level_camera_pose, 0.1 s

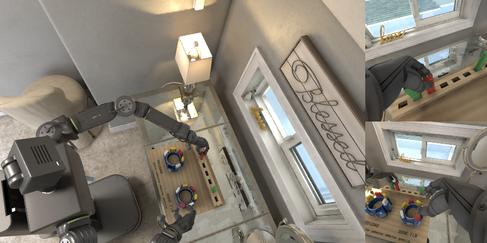R 66 995 63, -9 82 57, 99 -1 17, 30, tips 13 18 105, 20 61 106, 5 61 105, -8 34 56, -18 33 50. L 184 1168 354, 14 87 -48, -96 0 -29, 7, tips 13 -28 104, 20 -47 106, 5 -48 105, -8 -34 52, -17 -33 47. Base. Camera 2045, 6 91 42, 100 -6 0
R516749266491582557599499517030t500500500i500500500m500500500r500500500l500500500 L546792339514587452404500471007t500500500i500500500m500500500r500500500l500500500 B500500500

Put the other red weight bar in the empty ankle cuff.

Rm500501500 L546785339516587453405501469000t502485495i498510497m500504498r500500498l500500498
